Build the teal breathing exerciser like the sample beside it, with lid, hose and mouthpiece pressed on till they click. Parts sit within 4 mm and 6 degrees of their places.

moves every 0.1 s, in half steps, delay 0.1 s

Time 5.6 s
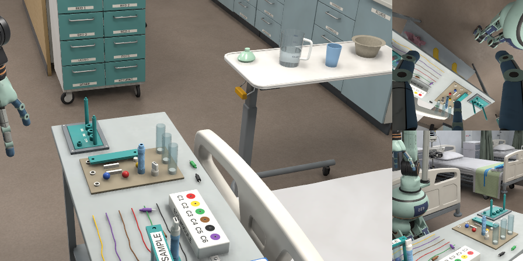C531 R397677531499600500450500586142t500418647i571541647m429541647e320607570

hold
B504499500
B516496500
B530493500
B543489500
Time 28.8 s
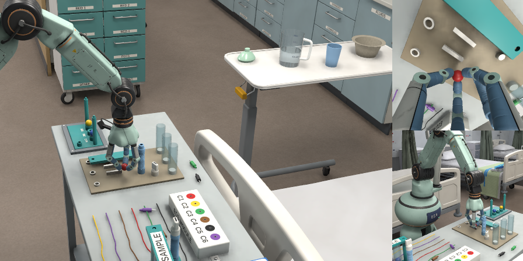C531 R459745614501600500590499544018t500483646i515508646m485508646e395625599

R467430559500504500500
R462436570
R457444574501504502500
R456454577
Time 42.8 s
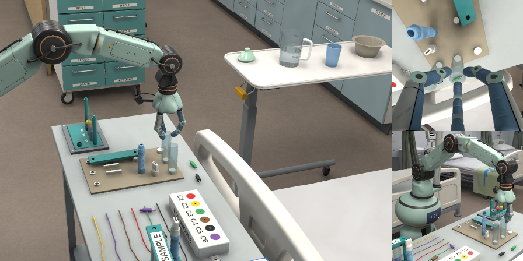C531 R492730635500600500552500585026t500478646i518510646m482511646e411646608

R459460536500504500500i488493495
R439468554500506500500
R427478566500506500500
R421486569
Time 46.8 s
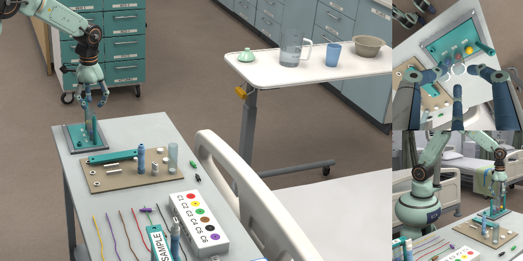C531 R428724672501600500561500579044t500470646i526515646m474515646e376619616

R577466443500488500500
R587480436500486500500
R589492435498486501500
R591498435497486499500
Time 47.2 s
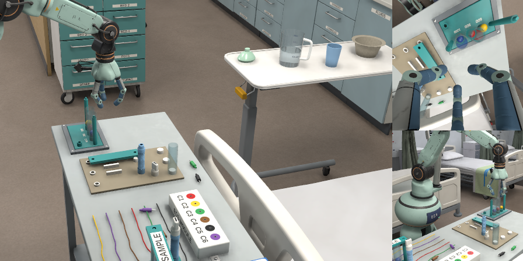C531 R446719659500600500553500585045t500470646i526515646m474515646e382621611

R591502435499486498500
R588506434499486498500
R588510434499486498500
R588512434499486498500
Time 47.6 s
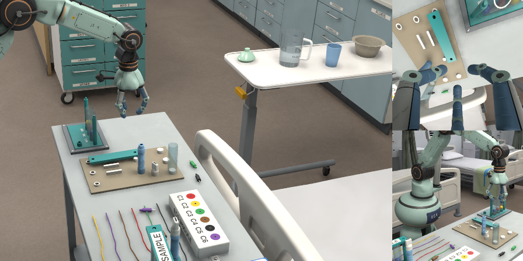C531 R466720644500600500543500590045t500470646i526515646m474515646e392626608

R587512436499486498500
R589514435499486498500
R587516436500486500500
R580516440500488500500
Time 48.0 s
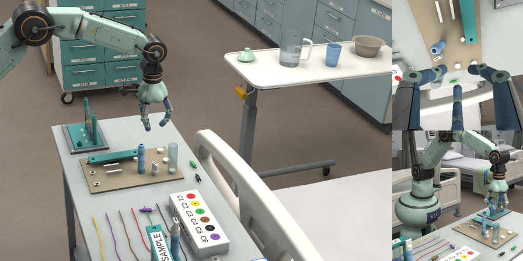C531 R485723630499600500533500594045t500470646i526515646m474515646e405637605

R574516445499488498500
R553512461499492498500
R531508477499496498500
R514502492
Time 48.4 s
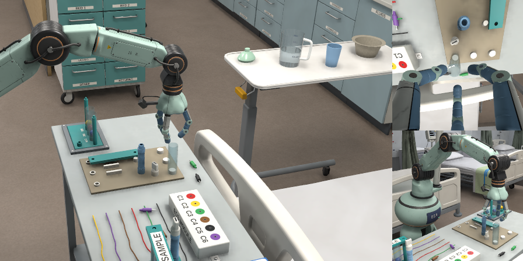C531 R497725620500600500527500596045t500470646i526515646m474515646e414647601

R504500498
hold
hold
R499510498t500501500i498499500m502499500
R499520498t500505499i494497498m507496498
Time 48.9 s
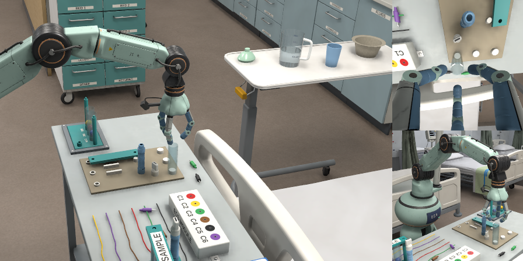C531 R498725620500600500527500596045t500470646i526515646m474515646e414647601

R501526497498500501500t500501500i498499500m502499500
R500530500t500505499i494497498m506497498
R500528500t500503501i498499501m502499501
R500520500i498499501
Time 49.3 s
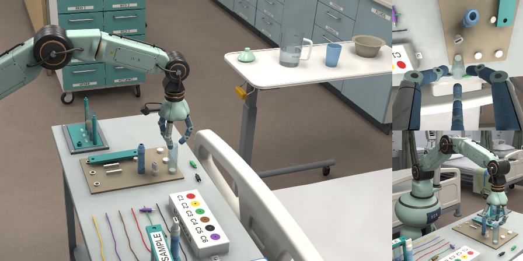C531 R498732620500600499527501596035t500473646i522512645m479512645e415649602

R500510500t500503501i499499502m501499502
Rt500504500i497498501m503498501
Rt500505500i496498500m504498500
Rt500505500i495497500m505497500
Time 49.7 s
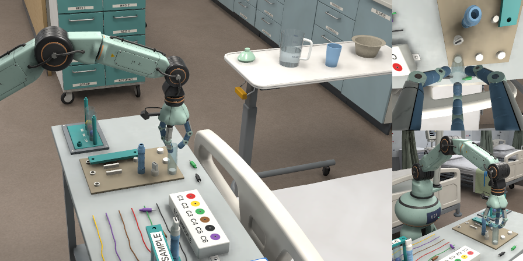C531 R498734620500600499527501596030t500477647i520511647m480511647e416649602

R500498500t500503499i496498498m505498498
R500488500t500506497i490495495m510494495
R498476501t500510495i485492492m515492492
R493466508
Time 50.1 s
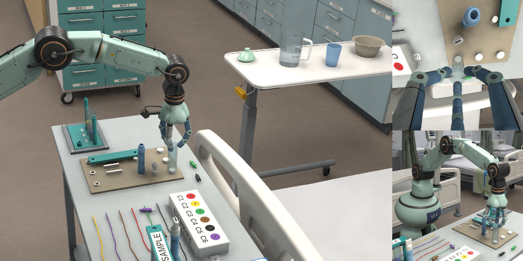C531 R498731620500600499527501596027t500479647i519511646m482510647e415648602

R484460518i487492493
R466466542
R448472561
R436478573
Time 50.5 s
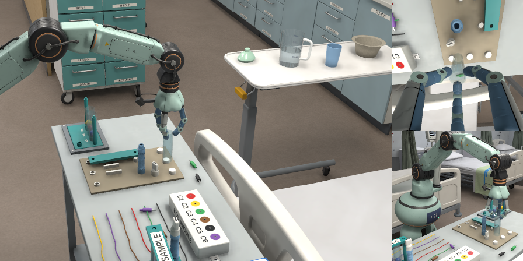C531 R491723628500600499527501596026t500479646i519510646m482510647e409641605

R432484577
R430490578
R432492577
R429494576
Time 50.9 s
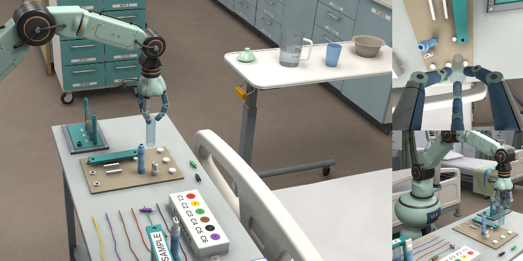C531 R475721645500600499527501596026t500479646i519510646m482510647e399633611

R429498576
R426498575
R426498573i486494494
R426500573
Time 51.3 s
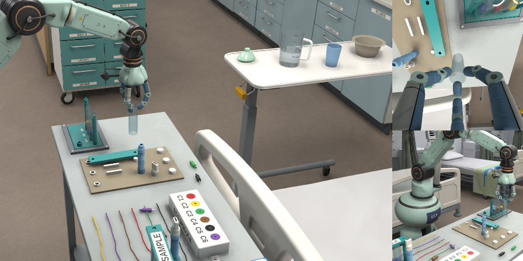C531 R459720662500600499527501596026t500479646i519510646m482510647e391629616

R425502571
R424500570
R420502567
R415502560502502499500
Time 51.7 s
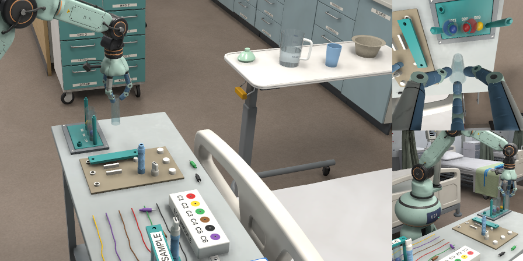C531 R442721678500600499527501596026t500479646i519511646m482510647e384627622

R414502552
R421502529501500502500
R435502507
R454500495
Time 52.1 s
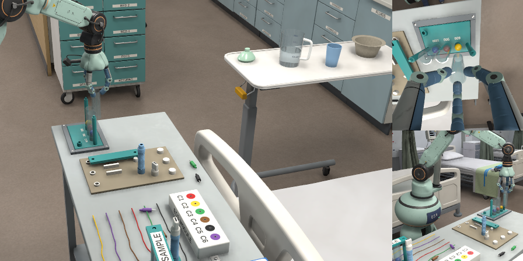C531 R425721685501600499527501596026t500479646i519511646m482510647e376623622

R468500493
R484500494
hold
hold
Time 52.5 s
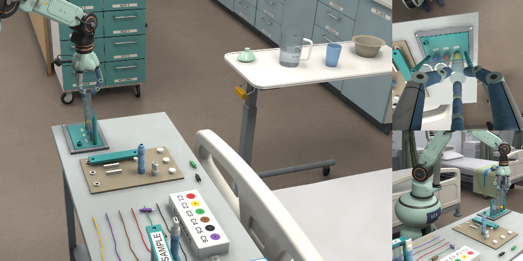C531 R421721684500600499527501596026t500479646i519511646m482510647e374621621

R501510497
R500520496499500498500
R501528497
R500532500
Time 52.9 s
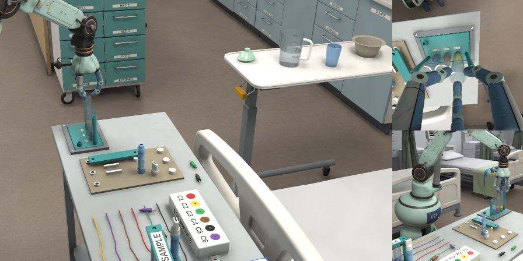C531 R421725683501600499527501596026t500479646i519511646m482510647e374622622

R500530500
R500524500t500507497i490494496m511495495
R502514499t500503499i497498499m504498499
R500506500t500499500i501501500m499500500
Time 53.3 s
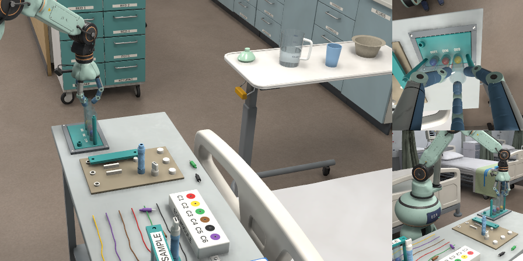C531 R421730683501600499527501596027t500479646i519511647m482510647e376623623

Rt500497500i502502500m497501500
R500500500t500495500i504503500m496502500
Rt500494500i504503500m495503500
Rt500496500i503502500
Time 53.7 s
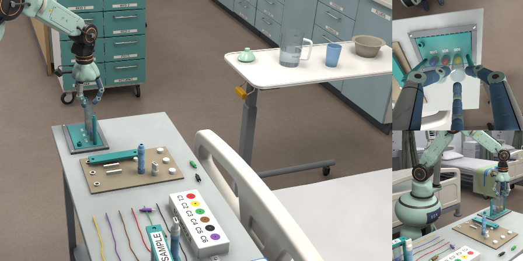C531 R421730683501600499527501596036t500474647i523513647m478512647e376623623

R500498500m498502500
R500488500
R501476497500498500500
R510464484500492500500
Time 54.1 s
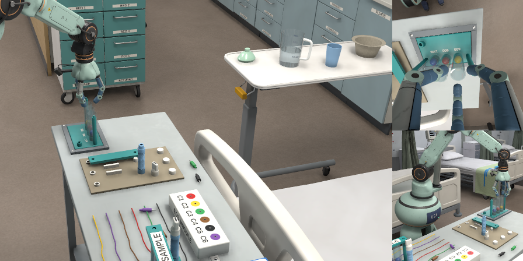C531 R421728683501600499527501596040t500472647i524514647m476514647e375622622

R525460467500484500500
R541470444500478500500
R555484427500474500500
R563498416500472500500
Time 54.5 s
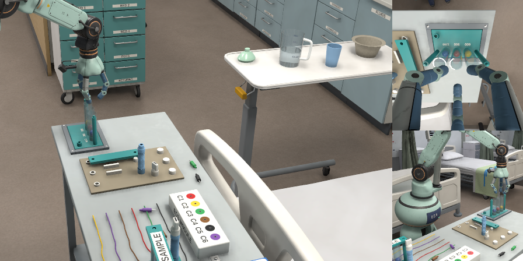C531 R429721672501600500511500599040t500472646i524514647m476514647e375619615

R565508416500472500500
R562520419500470500500
R560530418498470501500
R559542421497470499500
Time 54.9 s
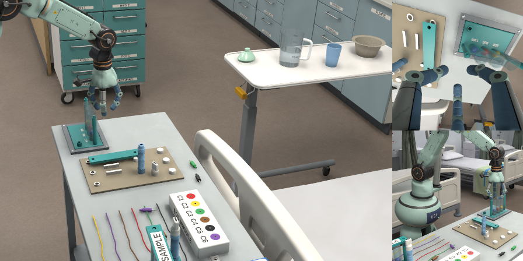C531 R443725653500600500489500599040t500472646i524514647m476514647e381619610

R554552430499472498500t500494500i505503500m495503500
R543562445500474500500t500484500i514508500m486508500
R530566460500476500500
R518554477499482498500
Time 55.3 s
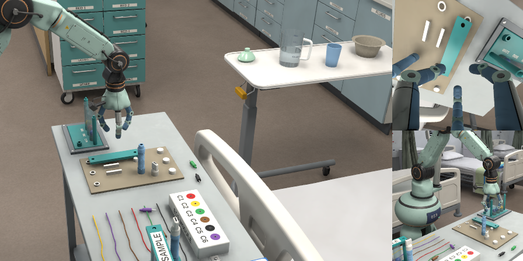C531 R453738640500600501469499595063t500460647i534520647m466520647e390624608

R507536492499490498500
R500516500
hold
R500500500
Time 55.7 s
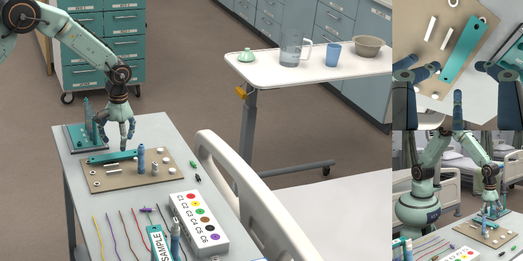C531 R453743640500600501465500594072t500456647i538522647m462522647e392626609

hold
R500502500t500501500i498499499m502499499
R499514498500498500500i499499500m501500499
R499528498498498501500
R499540498
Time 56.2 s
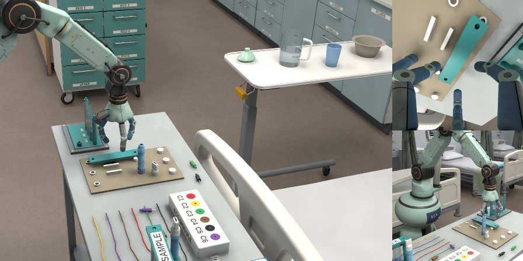C531 R453745639500600500464500593070t500457647i537521646m463521646e393628610

R497548499t500506500i495497500m505497500
R497540499t500502500i498499500m502498500
R500528500t500506499i493496498m507496499
R500514500t500505500i495497500m504497500
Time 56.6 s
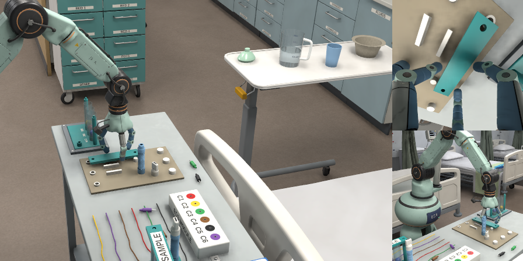C531 R453754639500600500464500593064t500460647i534520647m466520646e397632612

R500504500500498500500
Rt500504501i497498501m503498501
Rt500502500i498499500m502499500
R500498500t500506498i493496498m507496498
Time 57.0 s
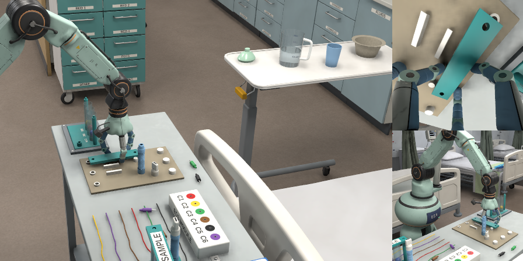C531 R453755639500600500463500593054t500465647i530517647m470518647e397632612

R500488500500502500500t500510497i488493496m512493496
R500474500500504500500t500511496i487492495m513492495
R500464500500514500500t500512497i489491496m511491497
R500458500500526500500t500514496i493491497m507492498
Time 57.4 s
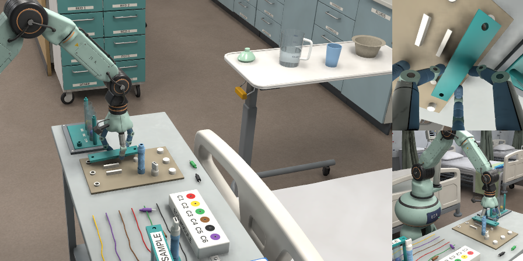C531 R453750639500600500468500595043t500467646i522516645m478516644e395629611

R499454503500534500500t500512497i496492498m504492498
R495448504500536500500t500510497i499493499m500493499
R494448507500536500500t500508498i502494500m497494500
R493448510500538500500t500506499i504496501m496496501
